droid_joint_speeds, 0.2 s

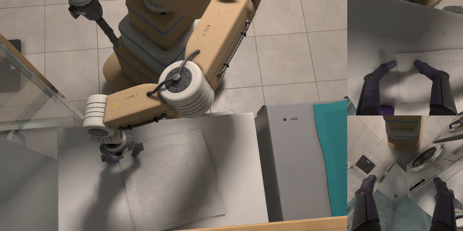R joints 121 -14 -92 91 -80 29 106, 283 25 1068, 0 0 -100, 0 100 0, 126, tips 0 -74 146, 0 74 147. L joints 93 18 -117 69 -69 3 109, 483 274 869, 8 13 -99, -84 54 0, 39, tips 0 28 146, 0 -28 147. Torso joints 531. Camera 495 472 1935, -18 -15 -97, -65 76 0

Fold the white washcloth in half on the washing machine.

[0.00, 0.00, 0.00, 0.00, 0.00, 0.00, 0.00, 0.00, 0.000, 0.000, 0.000, 0.000, 0.000, 0.000, 0.00, 0.02, 0.01, 0.05, 0.00, -0.02, 0.02, 0.74, 0.000, -0.024, 0.001, 0.000, 0.025, 0.000, 0.000]
